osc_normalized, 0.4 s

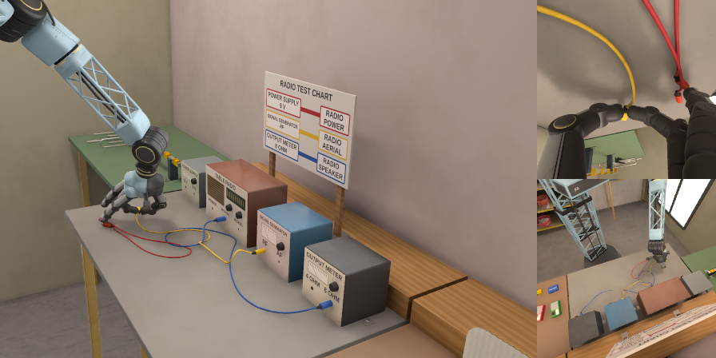R 830 115 28, 22 41 -88, -71 69 15, 4, tips 0 -16 159, 30 100 174, 0 11 161, -30 100 175. Camera -293 -934 680, 83 44 -34, 48 -88 3

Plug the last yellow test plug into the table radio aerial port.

[-0.010, -0.009, 0.036, 0.000, 0.000, -0.028, 1.00, 0.000, 0.000, 0.000, 0.000, 0.000, 0.000, 0.000, 0.000, 0.000, 0.000, -0.011, -0.002]
